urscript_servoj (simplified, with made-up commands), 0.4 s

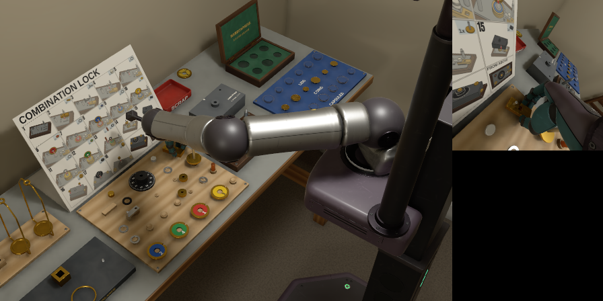R joints -49 86 -56 72 29 51 91, 612 72 18, 0 0 -100, 16 -99 0, 19, tips 15 29 124, 24 62 125, 6 63 125, -10 41 58, -22 41 53. Torso joints 791. Base. Camera -231 985 1272, 41 -57 -71, -81 -59 0
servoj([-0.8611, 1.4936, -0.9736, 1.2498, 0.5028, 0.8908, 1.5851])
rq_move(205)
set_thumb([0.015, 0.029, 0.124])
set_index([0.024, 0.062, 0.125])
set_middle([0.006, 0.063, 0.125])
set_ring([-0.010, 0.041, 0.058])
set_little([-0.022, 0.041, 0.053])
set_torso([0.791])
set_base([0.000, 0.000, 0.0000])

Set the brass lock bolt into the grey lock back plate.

servoj([-0.8721, 1.4601, -0.9710, 1.3091, 0.4953, 0.8441, 1.5344])
rq_move(244)
set_thumb([0.017, 0.048, 0.118])
set_index([0.023, 0.051, 0.121])
set_middle([0.005, 0.054, 0.121])
set_ring([-0.010, 0.041, 0.057])
set_little([-0.022, 0.041, 0.051])
